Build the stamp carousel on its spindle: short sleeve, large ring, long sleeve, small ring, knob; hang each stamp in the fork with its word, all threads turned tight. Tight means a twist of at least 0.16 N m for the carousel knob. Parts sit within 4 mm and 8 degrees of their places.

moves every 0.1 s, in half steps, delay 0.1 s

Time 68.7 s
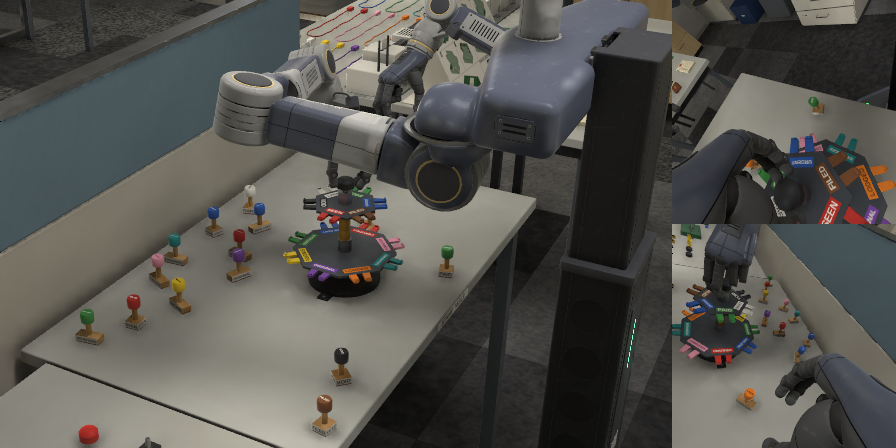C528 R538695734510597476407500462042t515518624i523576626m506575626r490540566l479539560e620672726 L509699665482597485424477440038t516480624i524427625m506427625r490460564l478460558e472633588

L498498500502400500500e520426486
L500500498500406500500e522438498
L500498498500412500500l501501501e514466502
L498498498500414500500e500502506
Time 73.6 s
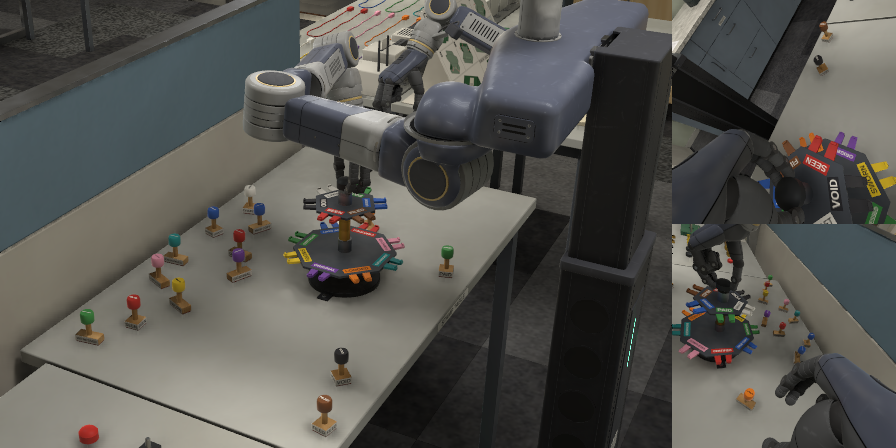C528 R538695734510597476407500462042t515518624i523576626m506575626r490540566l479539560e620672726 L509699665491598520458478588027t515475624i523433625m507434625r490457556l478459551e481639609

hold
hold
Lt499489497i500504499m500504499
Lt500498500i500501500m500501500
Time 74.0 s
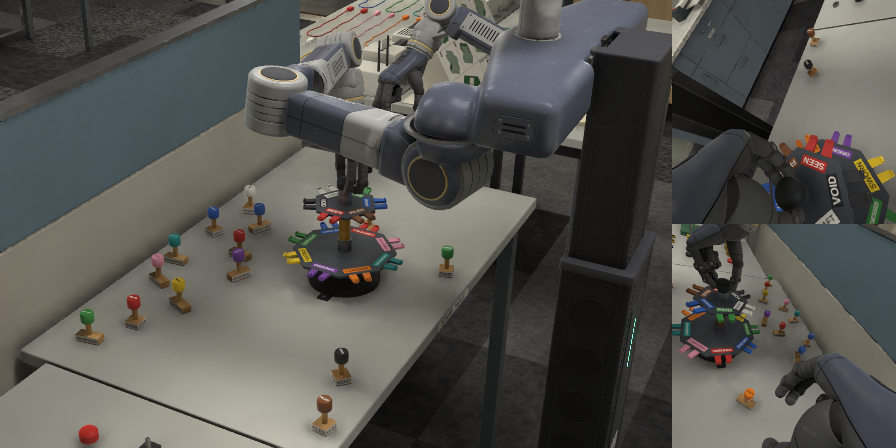C528 R538695734510597476407500462042t515518624i523576626m506575626r490540566l479539560e620672726 L509699665492598520459478589027t516475624i523433625m507434625r490457556l478459551e481639609

Lt500501500i500499500m500499500
L500498496500496502500t500502500i500497500m500497500
L500498496500472502500t500502500i500496500m500496500
L502498498500444502500t500502500m500496500e490500484
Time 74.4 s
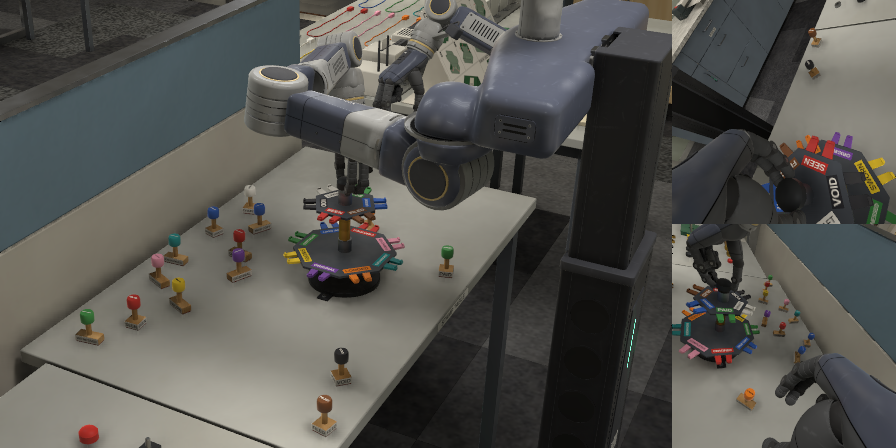C528 R538695734510597476407500462042t515518624i523576626m506575626r490540566l479539560e620672726 L509699665489598519452478585034t516479625i524430625m507431625r490457556l478459551e480639608

L502500498500418502500t500502500
L502500500500398502500e478504462
L502500500502390500500t500500499i500499500m500498500r500500503l500501501e474500450
L500498502502390500500r500501504l500502505e476490448
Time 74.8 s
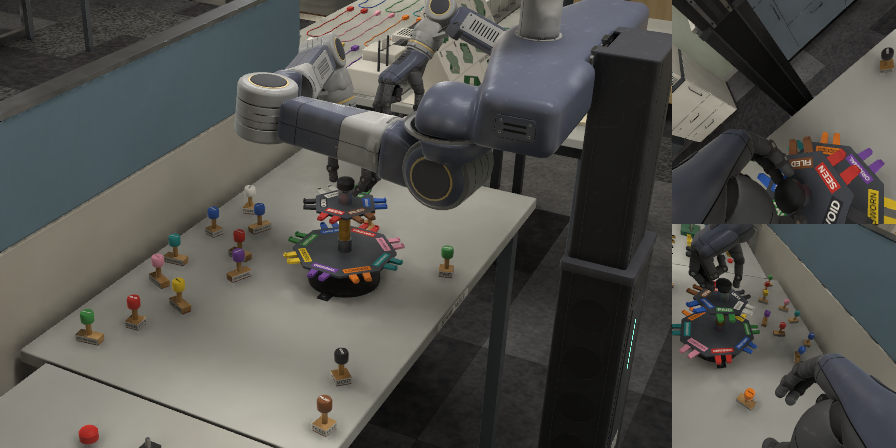C528 R538695734510597476407500462042t515518624i523576626m506575626r490540566l479539560e620672726 L509699665479597509412477541037t515481625i524429625m507429625r490457556l478459551e477639603

L500498502500390500500t500499500i500499500r500502507l500501504
L500498500500390500500i500499500e482480444
L500498502502390500500r500499503l501500502
L500498500500390500500r500500502e496452454
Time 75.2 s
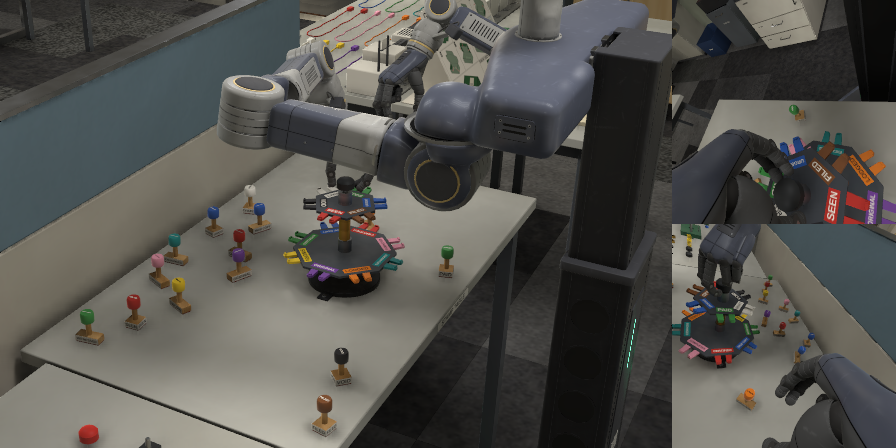C528 R538695734510597476407500462042t515518624i523576626m506575626r490540566l479539560e620672726 L508699665479597491410477462038t516480624i524427625m507427625r490459563l478460555e473636591

L500498500500394500500r500500502l500500502
L498498500502398500500l500500502e516428480
L498498500502404500500r500501501
L498498498500410500500e518454502
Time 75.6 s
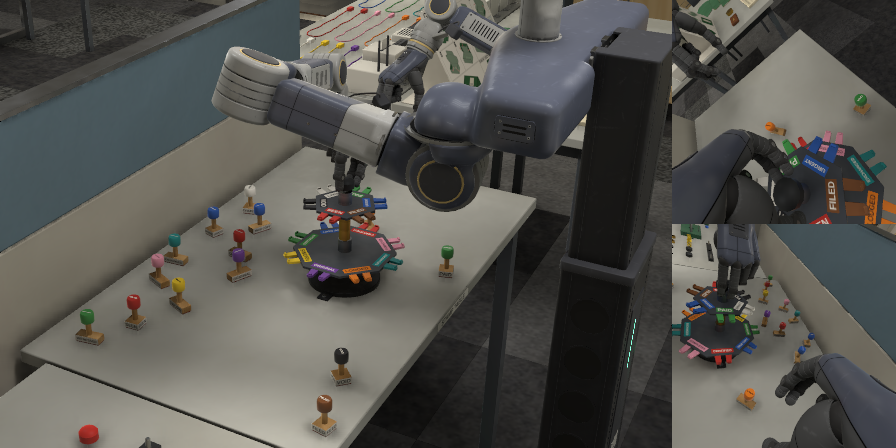C528 R538695734510597476407500462042t515518624i523576626m506575626r490540566l479539560e620672726 L508699665491597479464477410038t516480625i524427625m507427625r490459565l478460558e474623584

L498500498500412498500m500499500l500500501e504494506
L498500498500410500500e490528510
L498500496500408500500l500501501e488544520
L496498496502402500500
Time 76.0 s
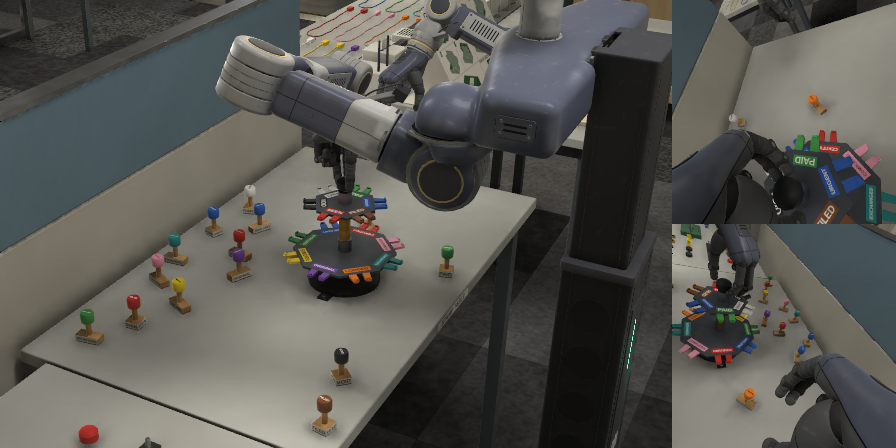C528 R538695734510597476407500462042t515518624i523576626m506575626r490540566l479539560e620672726 L508699665507597478528477407038t516480625i524427625m507426625r490460566l478460559e475620585

L498498496500394500500e512506548
L500498496500388500500
L500500496500388500500
L498500492498390500500
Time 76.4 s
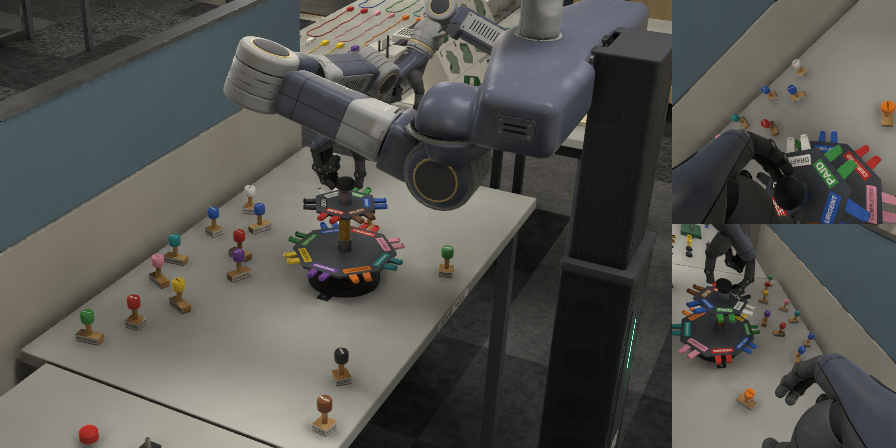C528 R538695734510597476407500462042t515518624i523576626m506575626r490540566l479539560e620672726 L508699665521597490587477456038t516480625i524427625m507426625r490460566l478461560e477623594

L500500492498390500500e526506556
L502500494500402502500e524504546
L502498494500420502500e522496534
L502498494500450500500
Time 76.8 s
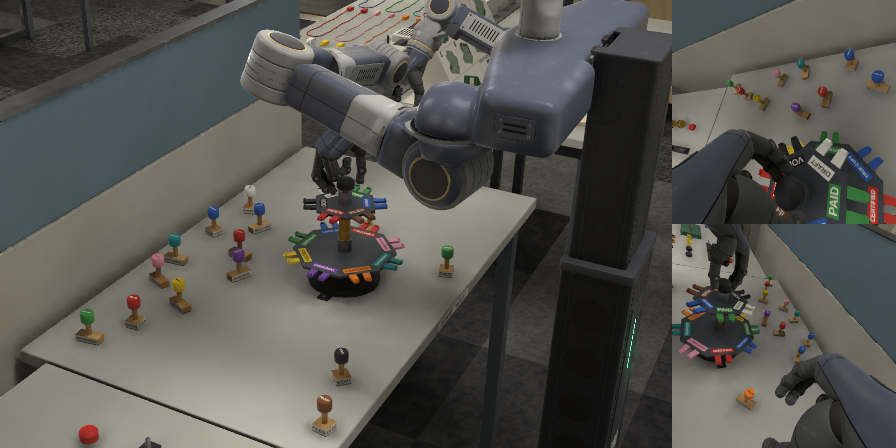C528 R538695734510597476407500462042t515518624i523576626m506575626r490540566l479539560e620672726 L508699665521597507593478528038t516480625i524427625m507426625r490460566l478461560e482624605

hold
hold
hold
hold
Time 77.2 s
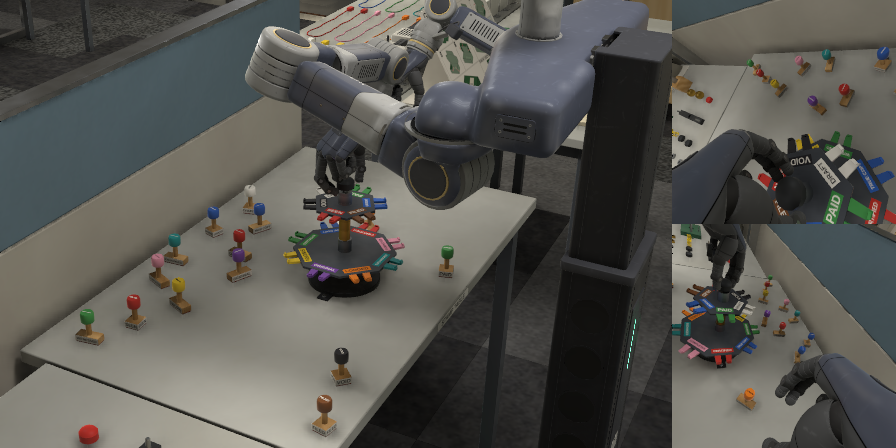C528 R538695734510597476407500462042t515518624i523576626m506575626r490540566l479539560e620672726 L508699665520597510588477542038t516480625i524427625m507426625r490460566l478461560e483624607

hold
L500500500
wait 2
Lt499497500i500502500m500502500
Lt499495500i500510500m500510500
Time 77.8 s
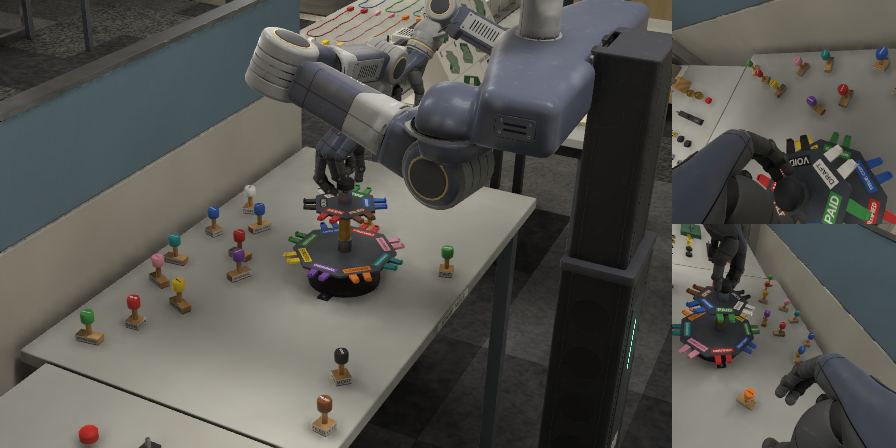C528 R538695734510597476407500462042t515518624i523576626m506575626r490540566l479539560e620672726 L508699665520597510588477542038t516480625i524427625m507426625r490460566l478461560e483624607

Lt500495500
L500498496500504500500t500499500i500505500m500505500
L502498498500528500500t500495499i499501499m499501499
L502500500500556500500t501487497i499503499m499503498r500499498l501499498e492492482
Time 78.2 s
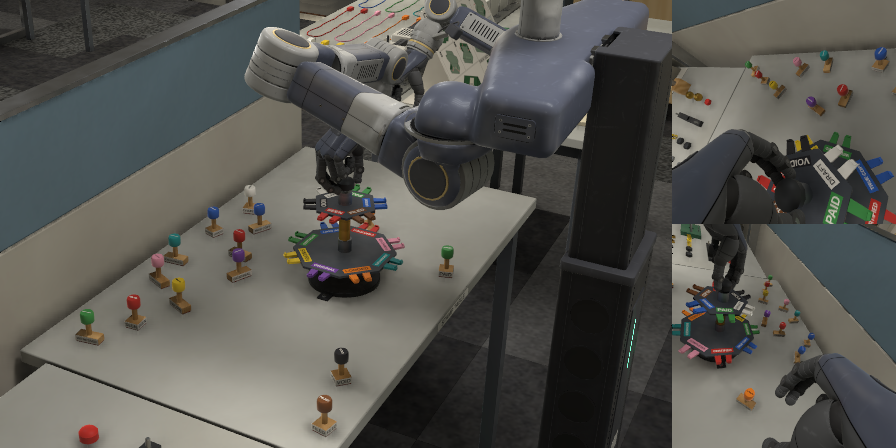C528 R538695734510597476407500462042t515518624i523576626m506575626r490540566l479539560e620672726 L508699665521597509590477538030t515478625i524433626m507433626r490460566l478461560e483624607

L502500502500582500500t501482495i499507498m500506497r500500497
L500498502502600500500t501482496i499509498m500507498r500500497l501499497e478492454
L502498502502610498500t500483496i499510498m500508498r500500497
L502498502500612500500r500500497l500500498e472506442
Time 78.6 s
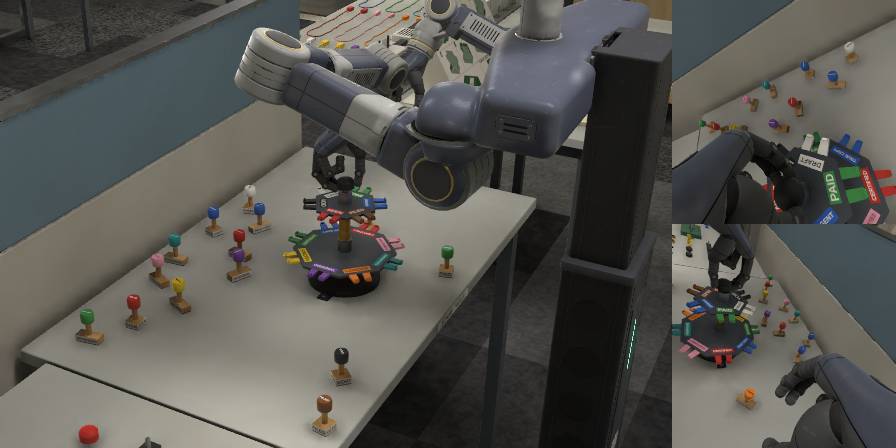C528 R538695734509597476407500462042t515518624i523576626m506575626r490540566l479539560e620672726 L508699665522597494594477475027t515475624i524433625m506433625r490460563l479460557e480622600

L504498502500610500500r500500497l500500498
L506498500500610500500r500500497l500500498e474522446
L506498500500606498500
L506500498500602498500m500507497r500499497l500499498e480538462
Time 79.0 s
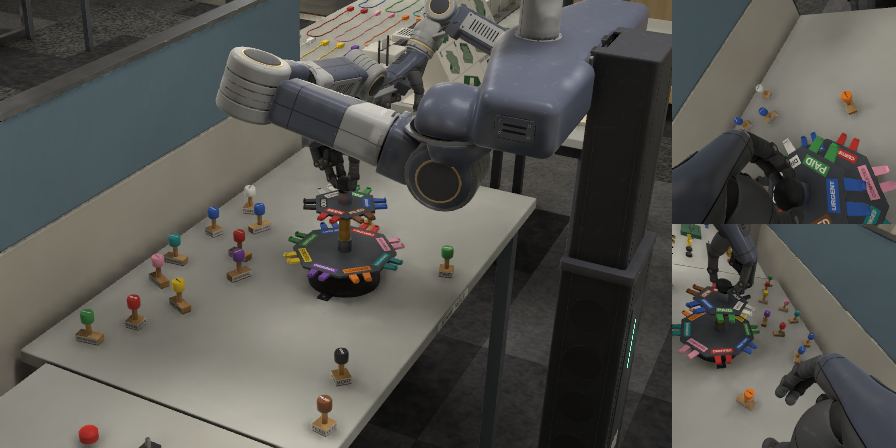C528 R538695734510597476407500462042t515518624i523576626m506575626r490540566l479539560e620672726 L508699665510597480545477414027t515475624i524433626m506433625r491460559l479460554e474625588

L506498498500600500500
L506498496500598500500
L506498496500598500500i499508497r499499499l500499498e490550496
L504498496500600500500
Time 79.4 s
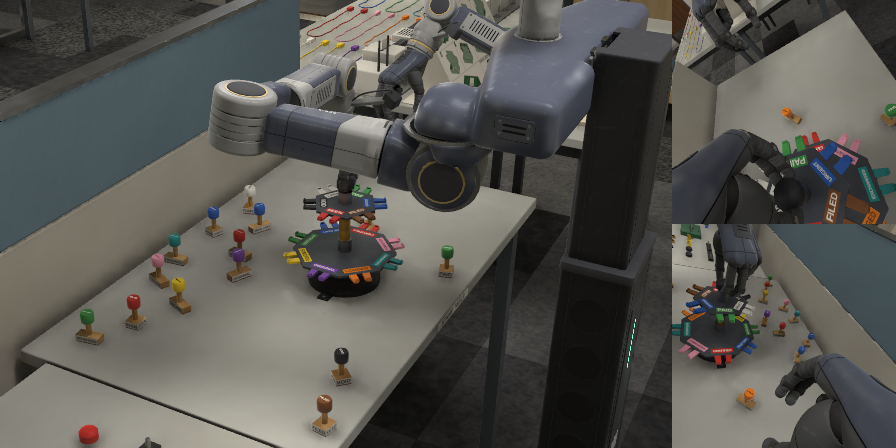C528 R538695734510597476407500462042t515518624i523576626m506575626r490540566l479539560e620672726 L508699665494597478474477406027t515475625i524434626m506433625r491459557l479459552e470635582

L504498494500604500500
Re496500502 L504498494500608500500r500498499e506538538
L504498494500610500500
L504498492500610500500e516516556
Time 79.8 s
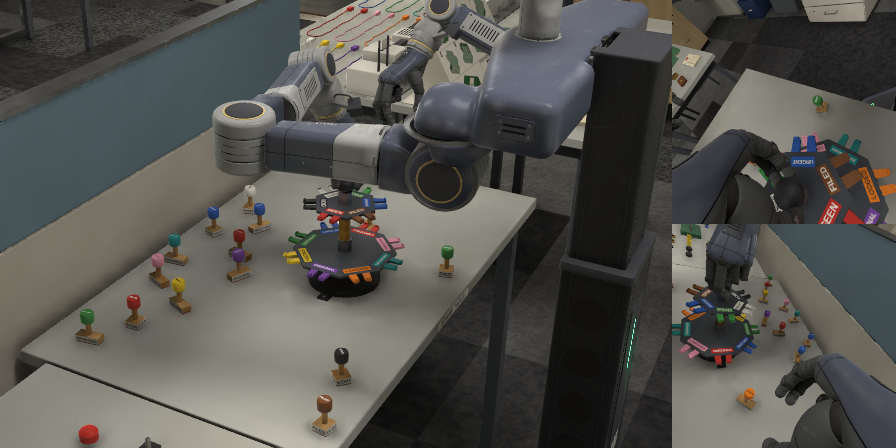C528 R538695734510597476407500462042t515518624i523576626m506575626r490540566l479539560e620672726 L508699665480597489415477452027t515475625i524433625m506433625r490457556l478458551e471645587

L502498492500612500500e520504558
L502498492500612502500e524500560
L500498492500612502500e526498558
L500498492500612500500e528490554
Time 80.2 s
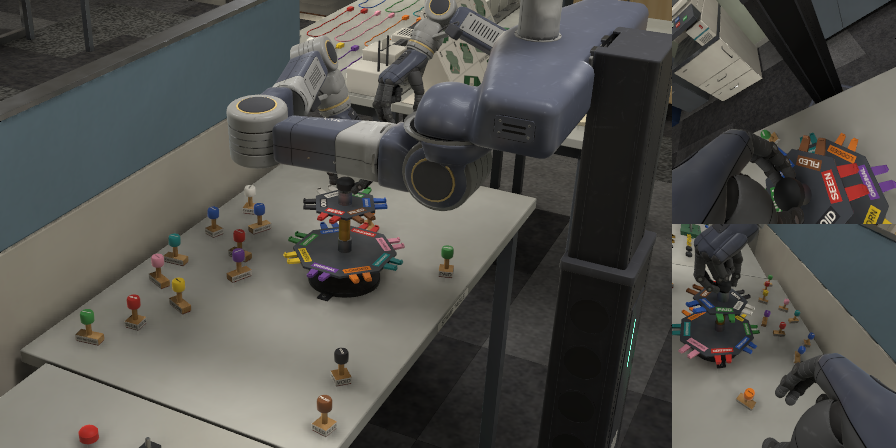C528 R538695734510597476407500462042t515518624i523576626m506575626r490540566l479539560e620672726 L508699665479597507408478531027t515475625i524433625m506434625r490457556l478458551e475647599

L498498494500604500500e526468544
L498498494500590502500e522456532
L500498496500566502500e518456522
L500498496500532500500
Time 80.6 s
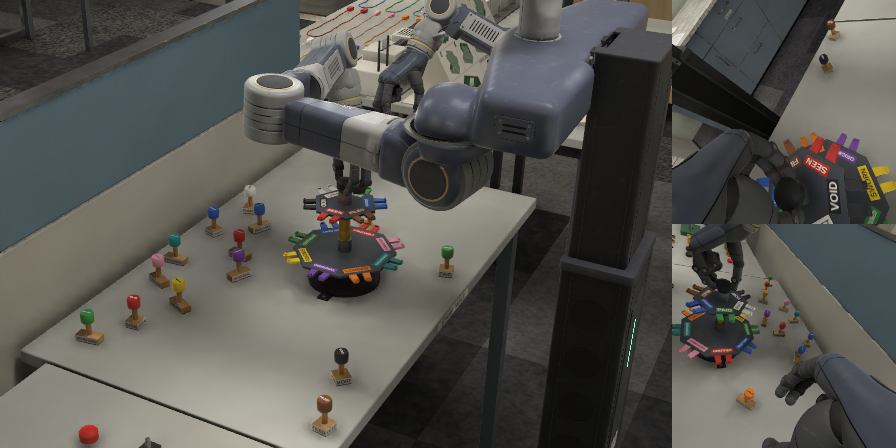C528 R538695734510597476407500462042t515518624i523576626m506575626r490540566l479539560e620672726 L508699665489598519452478585027t515475625i524434625m506434625r490457556l478458551e480642608

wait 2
Lt500485496i499507498m500505498
Lt500494499i499503500m500502500
Lt500501500i500499500m500499500
L502498496502496502500t500502500i500498500m500498500
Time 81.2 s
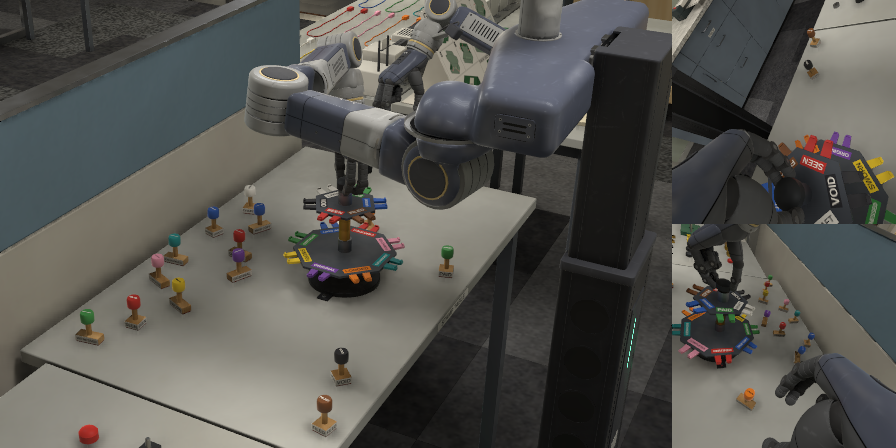C528 R538695734510597476407500462042t515518624i523576626m506575626r490540566l479539560e620672726 L508699665491598520459478589027t515476625i524433625m506433625r490457556l478458551e481639609

L502498498502474502500t500503500i500497500m500497500
L502498498500446500500t500503500i500496500m500496500e490504484
L502500498500418500500t500503500i500498500e484502474
L502500500500398500500i500498500m500498500r500501502l500501501
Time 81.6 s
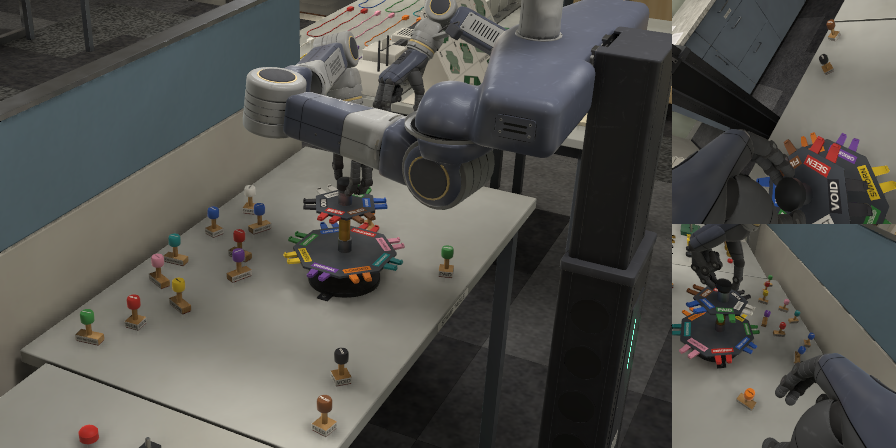C528 R538695734510597476407500462042t515518624i523576626m506575626r490540566l479539560e620672726 L509699665486597518442477578034t515479625i524430625m506430625r490457556l478458551e480639607

L504498502502390500500t500500499m500498500r500502506l501502505e474500450
L502498502500390500500t500499500r500501504l500501504
L502498500500390500500i500499500r500503504l501502504e478486444
L500500500500390500500r500502504l501502503e482476444
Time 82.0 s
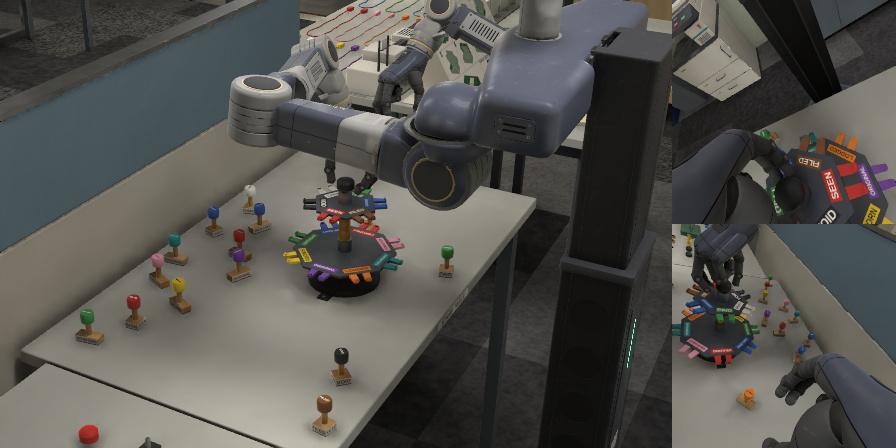C528 R538695734510597476407500462042t515518624i523576626m506575626r490540566l479539560e620672726 L508699665477597503403477512038t515480624i524428625m506427625r490458560l478460555e475639598

L500498500500390500500l501501503e488464446
L498498502502390500500
L498498502502394500500r500500502l500500501e504444466
L498500500500398500500l500500501e516426480
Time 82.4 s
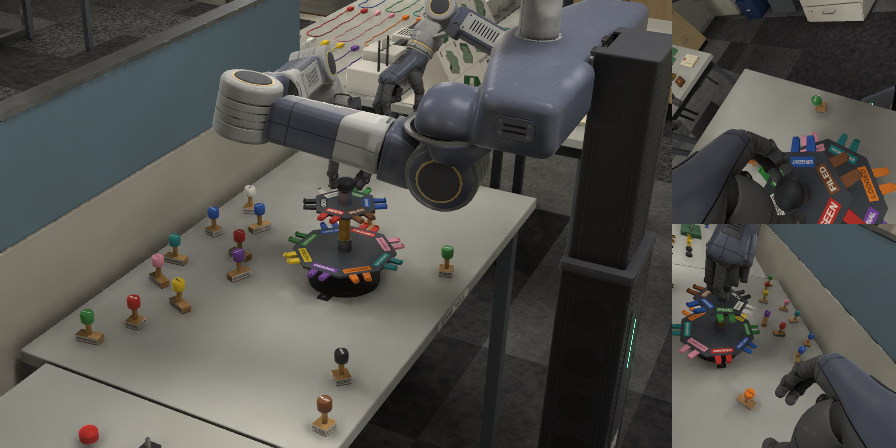C528 R538695734510597476407500462042t515518624i523576626m506575626r490540566l479539560e620672726 L508699665482597485426477436038t515480625i524427625m506427625r490460564l479461558e472631586

L498500498500404500500
L500498498502410500500r500499501l500499501e518454500
L500498498502412500500e504492504
L498500496500410498500e492526510
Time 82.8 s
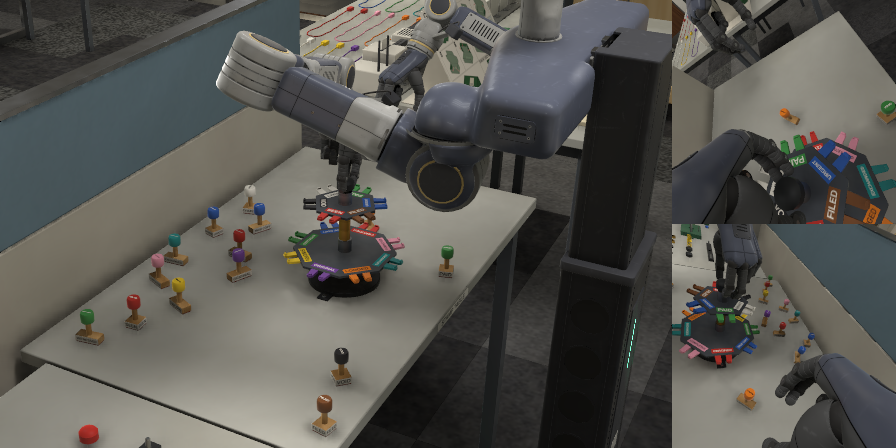C528 R538695734510597476407500462042t515518624i523576626m506575626r490540566l479539560e620672726 L508699665496597477487477403038t515480625i524427625m506427625r490460566l479461559e476617584

L496500496500408498500e490538520
L496498498500402500500
L498498498500394502500e512510550
L500498496500388502500
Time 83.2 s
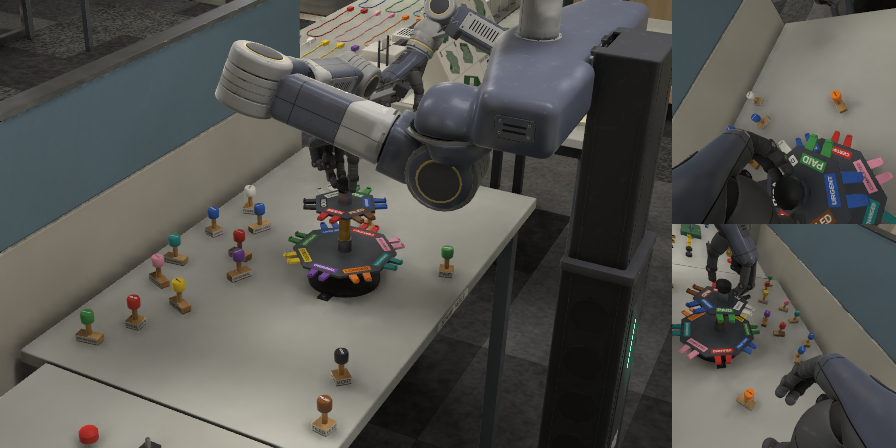C528 R538695734510597476407500462042t515518624i523576626m506575626r490540566l479539560e620672726 L508699665513597481552477418038t515480625i524427625m506427625r490460566l479461560e475621588

L500498494500388500500
L498500492500388500500
L500500492500390500500e526506556
L502498492500402500500e524504546
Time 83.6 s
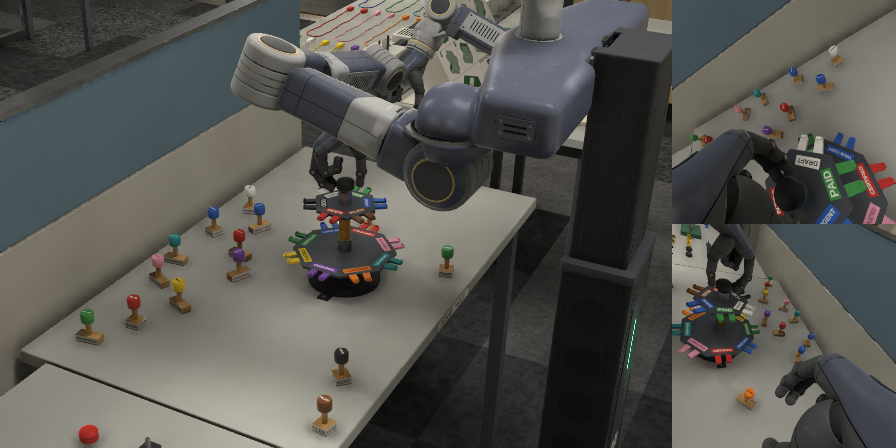C528 R538695734510597476407500462042t515518624i523576626m506575626r490540566l479539560e620672726 L508699665522597497596477485038t515480625i524427625m506427625r490460566l479461560e479624600

L502498494500420500500e520500534
L502500496500452500500
L502498498500482500500
L500500496
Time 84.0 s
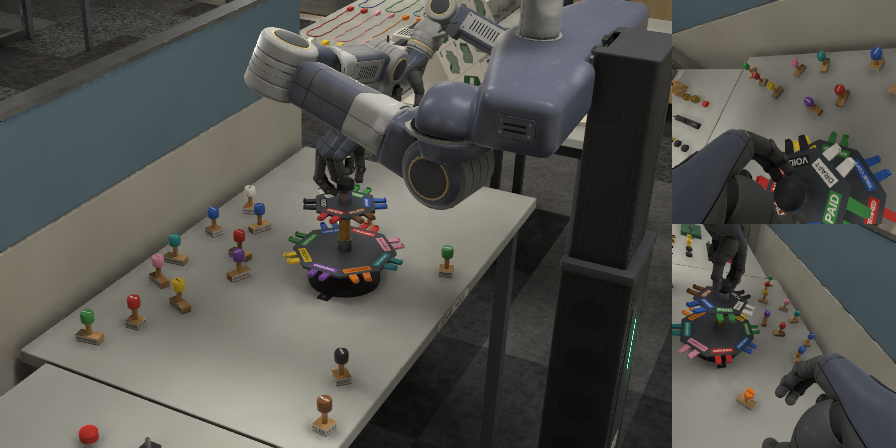C528 R538695734510597476407500462042t515518624i523576626m506575626r490540566l479539560e620672726 L508699665520597510588477541038t515480625i524427625m506427625r490460566l479461560e483624607

hold
Lt500497500i500502500m500502500
Lt500489500i500511500m500511500
Lt500495499i499502500m500502500
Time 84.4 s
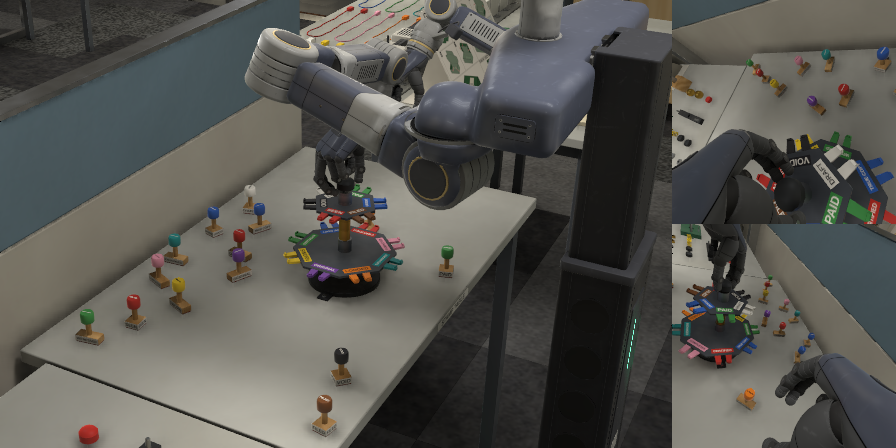C528 R538695734510597476407500462042t515518624i523576626m506575626r490540566l479539560e620672726 L508699665520597510588477542037t515479625i524427625m506427625r490460566l479461560e483624607

Lt501488497i499503499m500503498r500500497l500500498
L500500498500502500500t502480494i498506498m499506497
L500498498500522500500t502478493i499509497m499509497r500500497l501500497e500492494
L498498498500550500500t502477493i499512497m500510497r500500497
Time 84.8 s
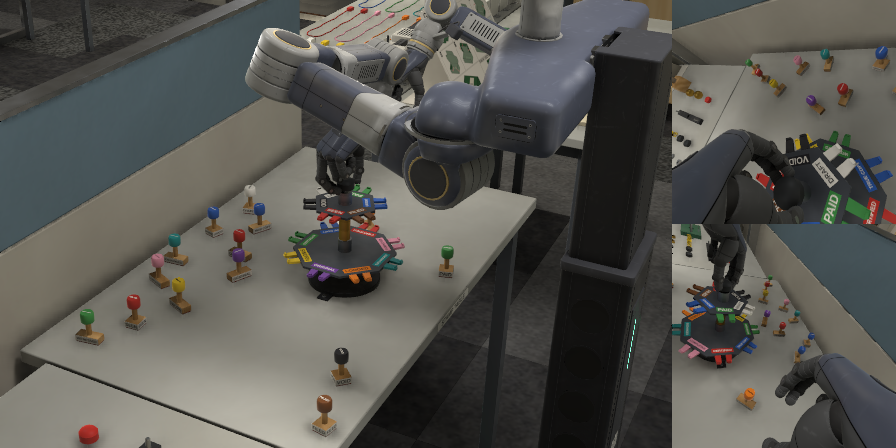C528 R538695734510597476407500462042t515518624i523576626m506575626r490540566l479539560e620672726 L508699665521597509589477540027t515474624i523431625m506432624r490460564l478461558e483623607

L498498500500578500500r500500497l501499498e484490468
L498498500502600500500r500500497l500500498
L500498502502608500500t501477493r500500497l500500498e472498446
L502498502500610500500e474502446
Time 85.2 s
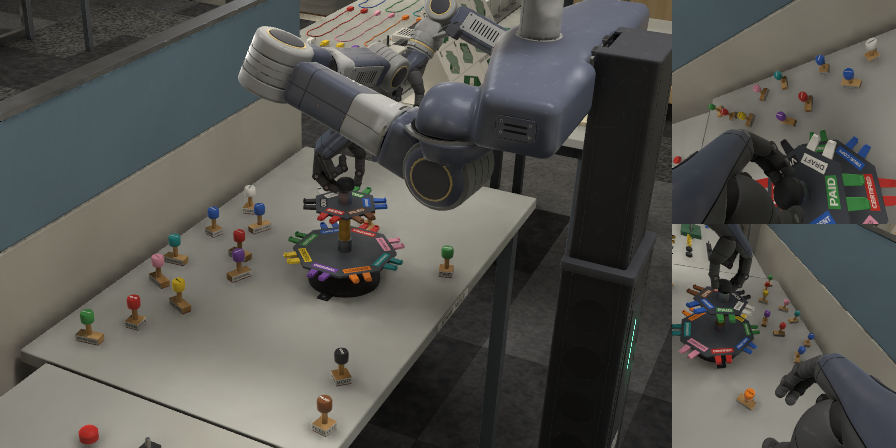C528 R538695734510597476407500462042t515518624i523576626m506575626r490540566l479539560e620672726 L508699665522597497597477489026t516474624i524432625m506433624r490460561l479460555e480622601

L502498502500612500500r500499497l500499498e472512442
L504498502502612498500e472522440
L504498502502608498500
L504498500500602498500i499510497r499499499l500499498e478540460
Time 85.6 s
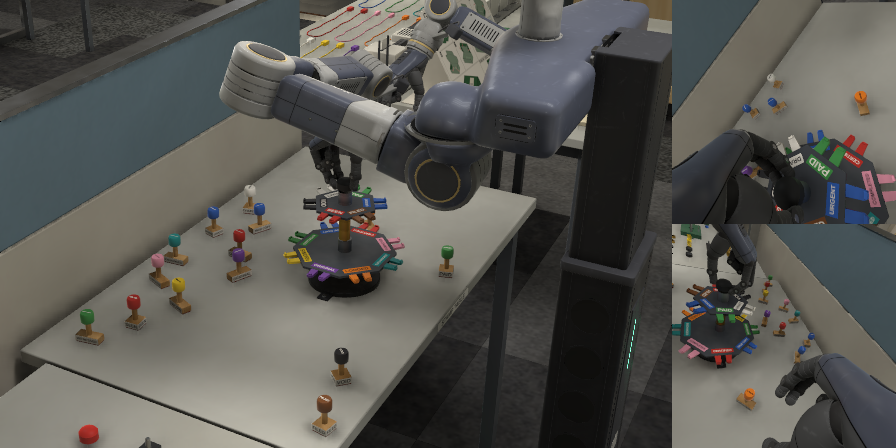C528 R538695734510597476407500462042t515518624i523576626m506575626r490540566l479539560e620672726 L508699665513597481557477421026t516474624i524432625m506433624r491459557l479459553e475624589

L506498500500600500500
L506498500502598500500e486546482
L506498498500598498500r500499499
L506498498500600500500
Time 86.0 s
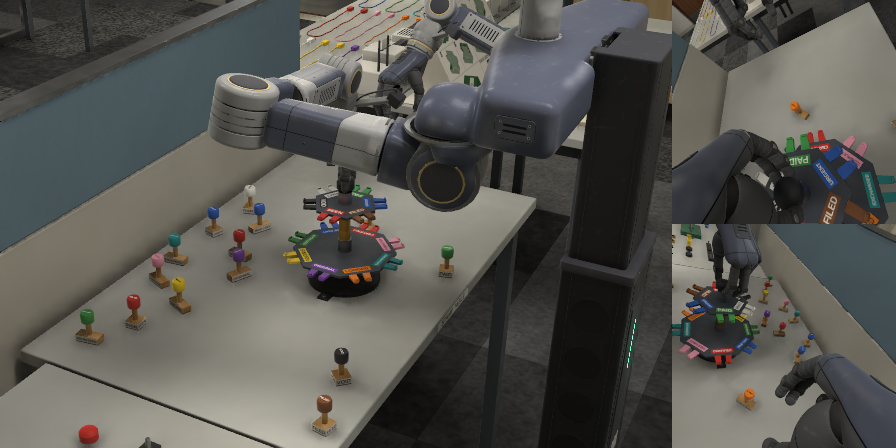C528 R538695734510597476407500462042t515518624i523576626m506575626r490540566l479539560e620672726 L508700665496597478486477404026t515474624i524433625m506433624r490458556l478458551e471633582

L506498496500602500500e500548522
L506498496500606500500
L506498494498610500500e512534548
L506498494498612500500e516518556
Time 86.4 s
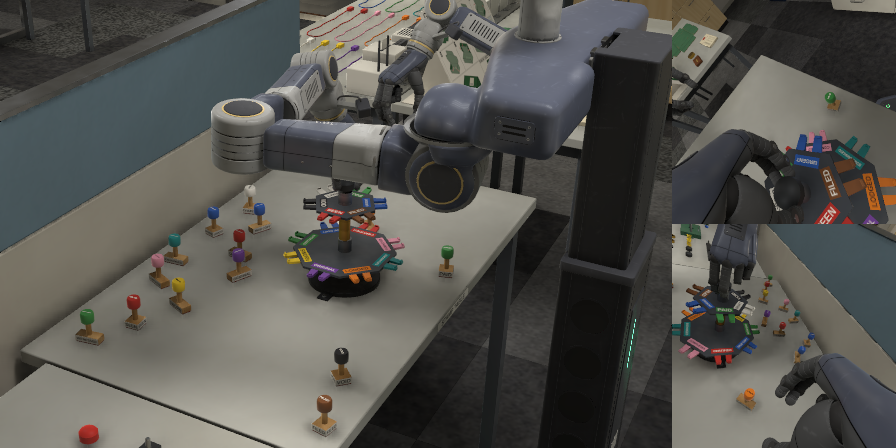C528 R538695734510597476407500462042t515518624i523576626m506575626r490540566l479539560e620672726 L508700665482597487423477440026t516474624i524433625m506433624r490457556l478458551e470644586

L504498492498612500500
L504498492500612500500e524502562
L502498492500612500500e526494560
L502498492498612502500e530490560
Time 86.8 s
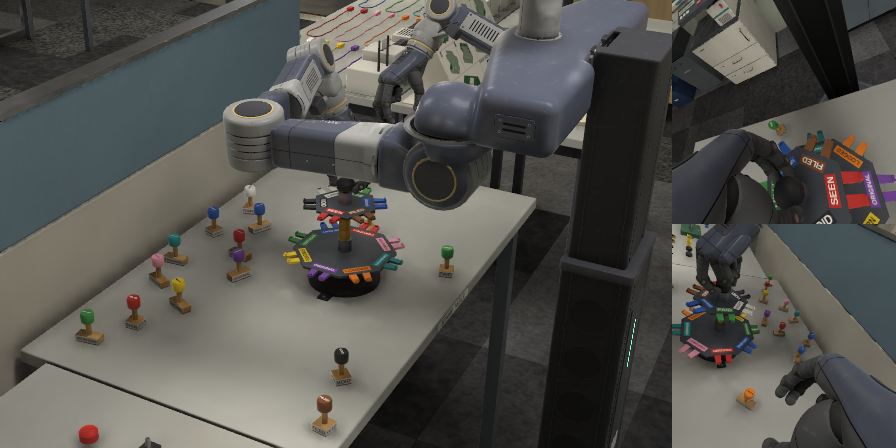C528 R538695734510597476407500462042t515518624i523576626m506575626r490540566l479539560e620672726 L508700665478598505404478517026t516474624i524432625m506433624r490457556l478458551e474647598

L500498492498610502500e528476550
L498496492498596502500t497477493m500507498e524456536
L498496490500574502500e520448526
L496496492500540502500e512466512
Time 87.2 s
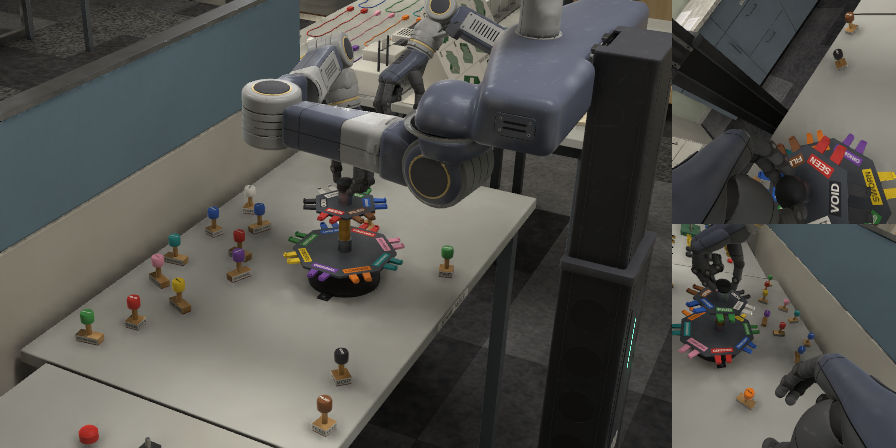C528 R538695734510597476407500462042t515518624i523576626m506575626r490540566l479539560e620672726 L509700666488598519444478580026t520473624i524431625m506434624r490457556l478458551e480642608

L496496492t493477492i499513497m500505498e506490508
hold
Lt491478492
Lt495484496i499509498m501503499
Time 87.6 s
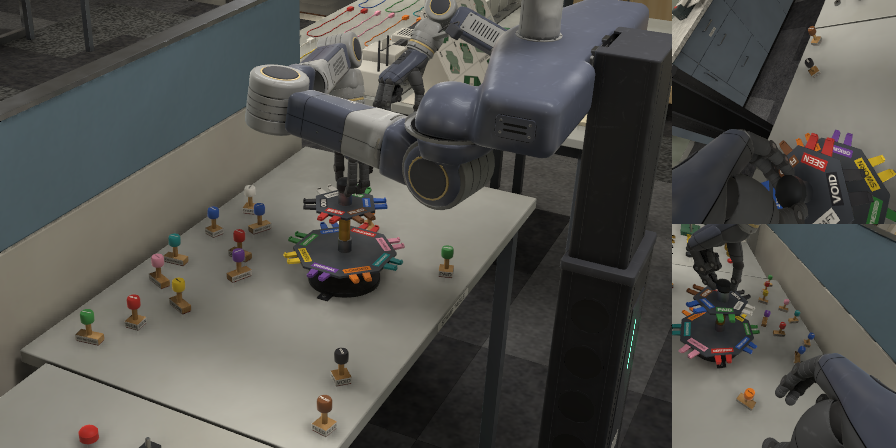C528 R538695734510597476407500462042t515518624i523576626m506575626r490540566l479539560e620672726 L509700665492598520458478588026t520473624i524430625m505435624r490457556l478458551e481639609

Lt498496499i500503499m501501499
Lt500501500i500499500m500499500
Lt500502500i500498500m500498500
L498498494500498502500t500502500i500496500m500497500
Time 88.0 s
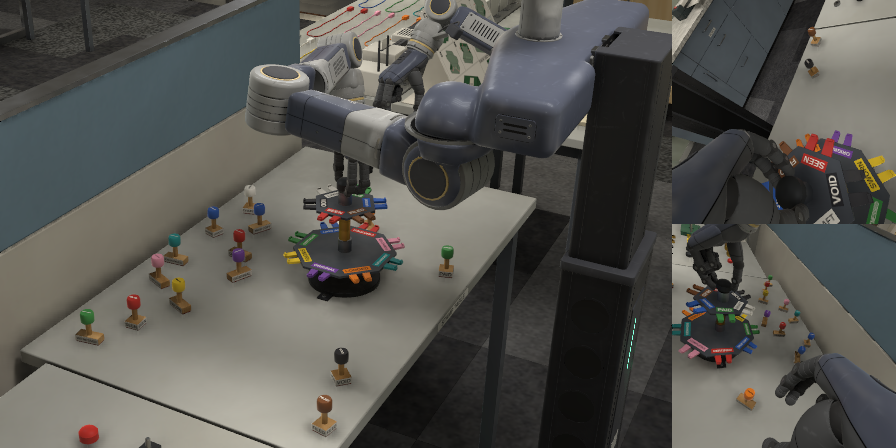C528 R538695734510597476407500462042t515518624i523576626m506575626r490540566l479539560e620672726 L509700665491598520459478588029t521476625i524430625m505434624r490457556l478458551e481638609

L500498496500478502500t500502500m500497500
L502498498500456502500t500502500i499500500
L502500500502438500500e488502482
L504500500502428500500t498502500i500501500m501498500r500501502l500501501
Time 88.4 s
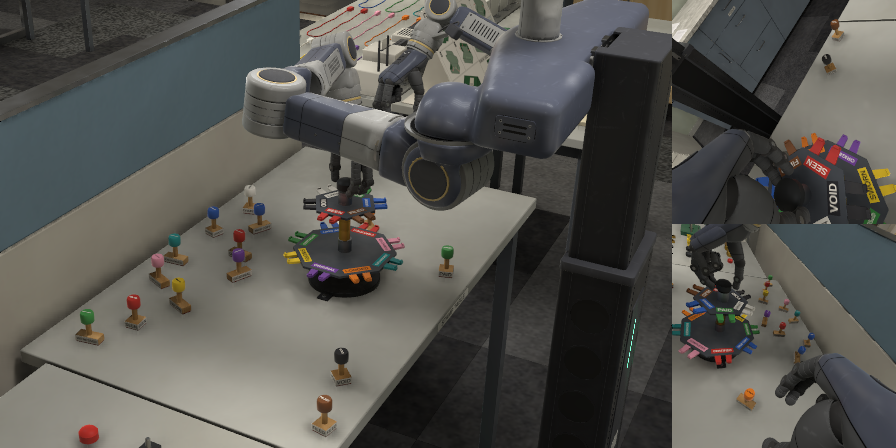C528 R538695734510597476407500462042t515518624i523576626m506575626r490540566l479539560e620672726 L508699665486597517440478577035t521478625i524427625m505430624r490457556l478458551e480639608

L504498498500432500500t497501499m501498500r500502506l501502505
L504498498500448500500t496501500m501498501r500501505l500501504e488502478
L502500498500472500500t497500500m501498501l500501502
Lt498500500i500499500r500500502l500501504
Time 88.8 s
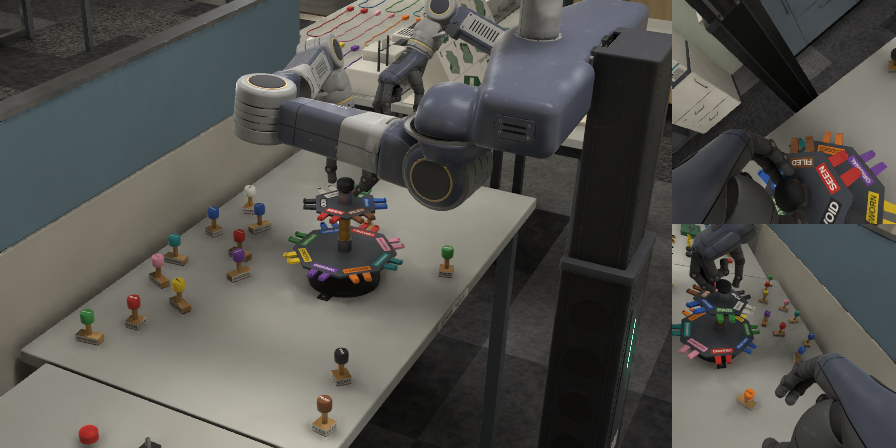C528 R538695734510597476407500462042t515518624i523576626m506575626r490540566l479539560e620672726 L508699665480597510413477543037t517480624i524428625m506428625r490459561l478460555e477639603

Lt498500500r500500502l501501504
Lt499500500r500500502l501500504
Lt499495500i500504500m500505500r500501504
Lt500492500i500508501m500508500r500501503
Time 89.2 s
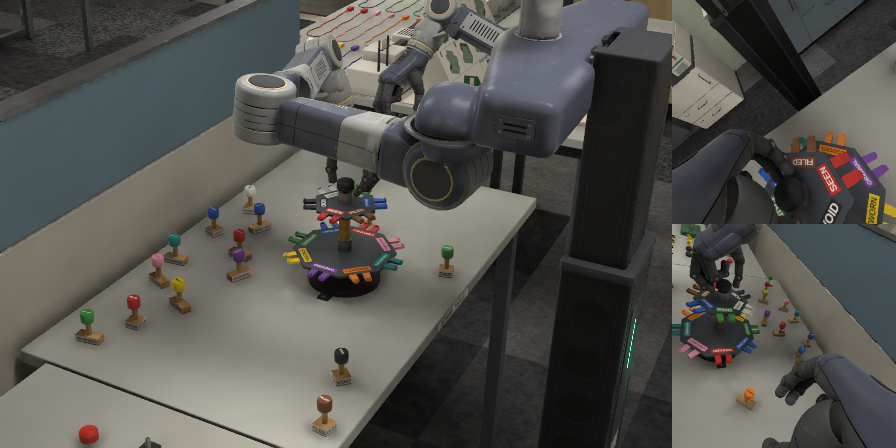C528 R538695734510597476407500462042t515518624i523576626m506575626r490540566l479539560e620672726 L509699665480597509412478542036t515479625i524428625m506428625r490459564l479461559e477639602

Lt500492499i499503500m500504499r500500501l500500499
Lt501484496i499504499m500505498r500500497l500500497
L502498498500504500500t502475492i499508497m499509496
L502498496500522500500t502476492i499509497m499510496r500500497l501499497
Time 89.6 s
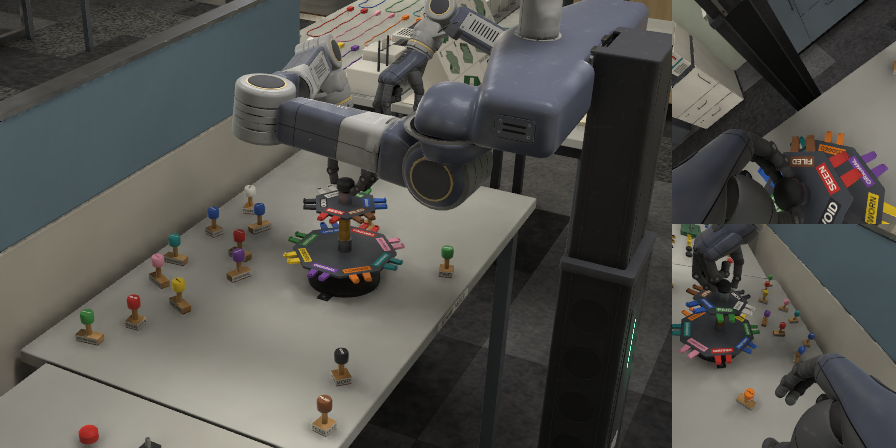C528 R538695734510597476407500462042t515518624i523576626m506575626r490540566l479539560e620672726 L508700665480597509412478543028t515474624i523432625m507432625r490460564l479461558e477639602

L502498494502544500500t502474491i499512496m499513495r500500497e510498518
L502496494502562500500i499512497r500500497l501499498
L502496494500574500500t499475492r500500497l500500498e518494528
L500498494500570500500t495475491m501510496r500500497l500500498
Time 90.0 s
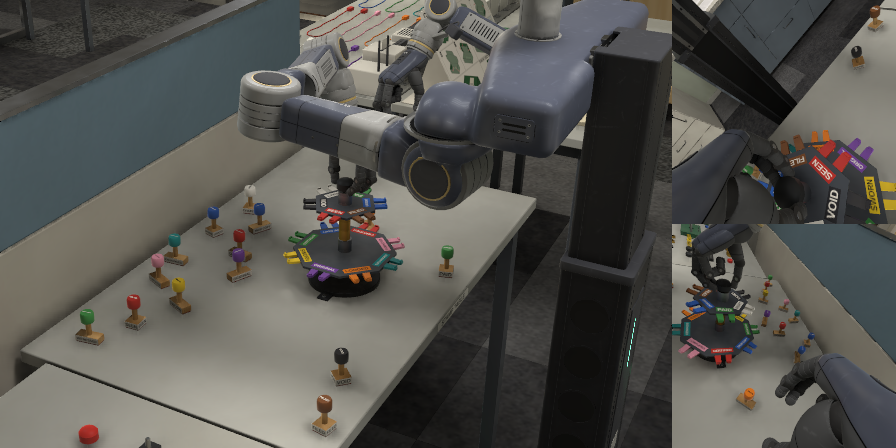C528 R538695734510597476407500462042t515518624i523576626m506575626r490540566l479539560e620672726 L508700665485597517433478571025t522473624i524432625m505435624r490460560l479460555e478639605

L498498494500554502500
L498498492500530502500t490475491i499514496m501507497r500499498l500499498
L496496492
Lt489474491m501505498
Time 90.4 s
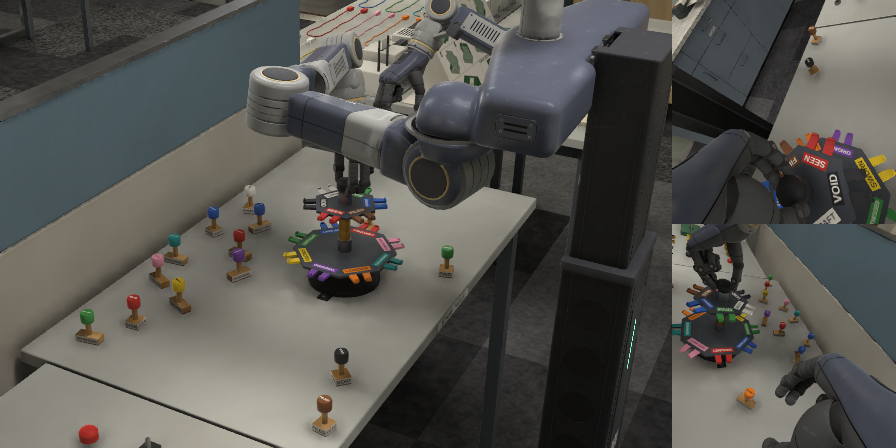C528 R538695734509597476407499462042t515518624i523576626m506575626r490540566l479539560e620672726 L509700665492598520459478588024t523473624i523431625m505437624r490459557l479459552e481639609

Lt488474490r499499499l500499499
R496500494t500501500i500499500m500499500 Lt493482495i499510498m501504499
R480506492502500500500 Lt498495499i500503500m500501500r501500500
R456516488 Lt501501500i500499500m500499500r501501501l500501501
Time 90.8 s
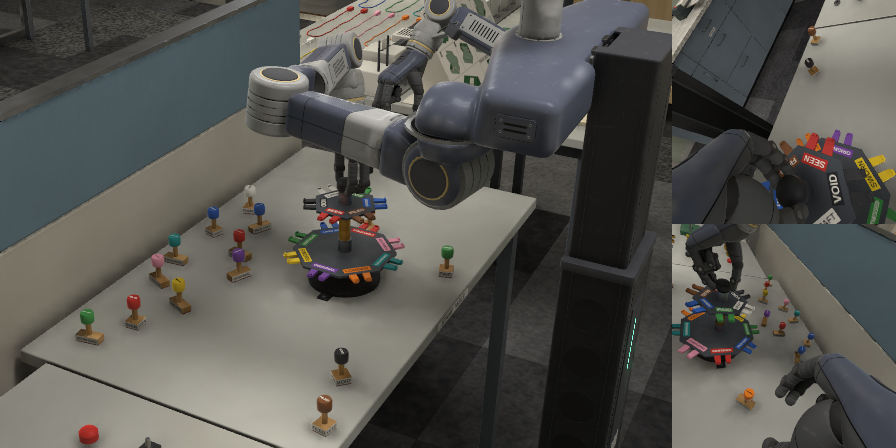C528 R537695734510597476407500462042t515519624i523575626m506575626r490540566l479539560e620672726 L509700665492598520459478588025t521474624i524430625m505437624r490458556l478458551e481639609

R430528482e452502516 Lt501502500i500498500m500498500
R410536477502500500500e438504518 Lt500502500i500496500m500497500
R400538477e428508516 Lt500503500i500495500m500495500
R398540477504500502500e422506514 L498494498t496508499i500493500m501489500r499500503l500500502
